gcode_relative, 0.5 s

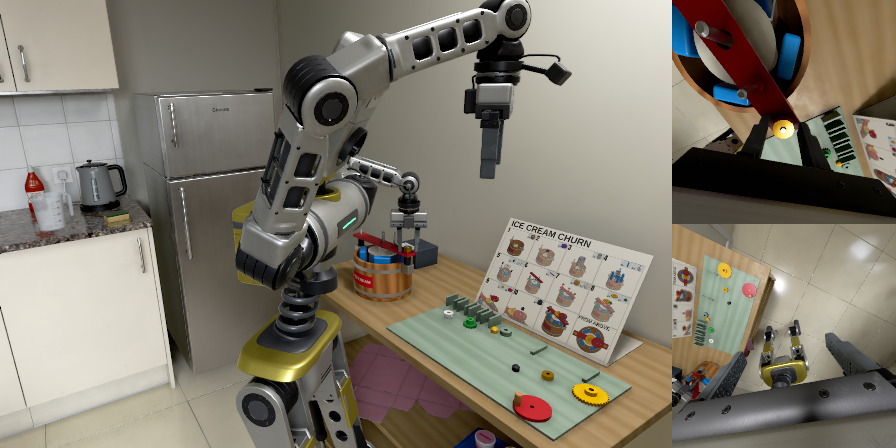R 391 -101 575, 0 0 -100, 0 -100 0, 110. L 119 510 187, 0 0 -100, 97 24 0, 39. Base. Camera 442 -870 712, -36 88 -30, 93 37 -2

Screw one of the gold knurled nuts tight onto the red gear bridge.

T2 G91 G1 X0.0 Y0.0 Z0.0 A0.0 B-0.1 C6.5 S33.4
